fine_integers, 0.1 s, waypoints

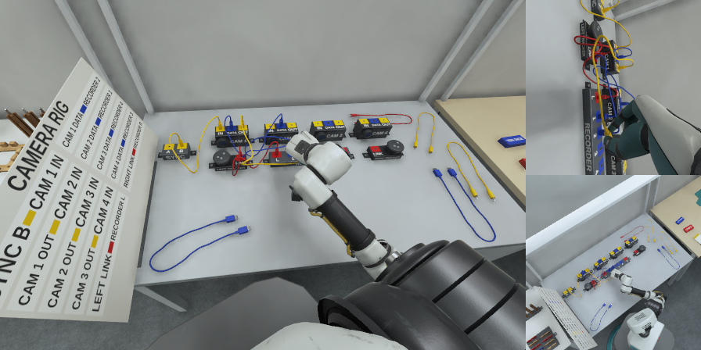R 434 -388 878, 24 -55 -80, 95 31 7, 0, tips 15 36 124, 16 57 126, 7 45 65, -10 42 57, -22 41 52. Base. Head -29 50. Camera 87 -41 1403, 52 -31 -80, -48 -88 3
43386,-38781,87810,15169,20447,-4254,19,1544,3562,12445,1608,5699,12587,673,4463,6482,-1037,4197,5748,-2158,4105,5208,0,0,0,-4993,8669

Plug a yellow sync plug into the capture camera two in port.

47236,-38624,92504,17734,21716,-1809,0,1662,4401,12200,1777,4859,12282,673,4463,6382,-979,4246,5705,-2113,4106,5208,-21,29,0,-5042,8663
